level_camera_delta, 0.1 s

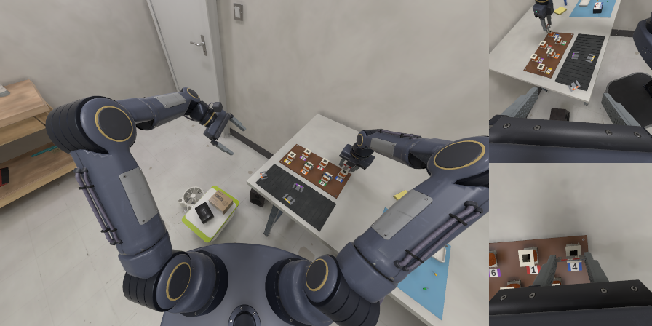R 483 612 459, 18 96 19, 74 0 -67, 47. L -32 457 473, 73 67 -13, -39 25 -88, 110. Camera 689, 0 79 62, 100 0 0

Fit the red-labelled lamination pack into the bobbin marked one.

R478490522500500500489 L500500500
